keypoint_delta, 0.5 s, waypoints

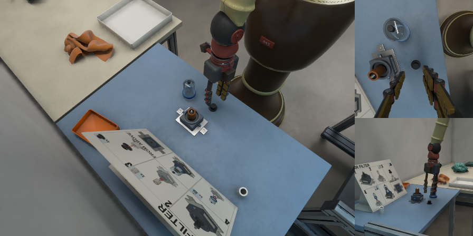R 95 630 373, -1 99 -10, 83 7 56, 46. Base. Camera 717, -6 90 42, 100 6 0

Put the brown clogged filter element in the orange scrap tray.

R490460500477496507498499452 B500500500
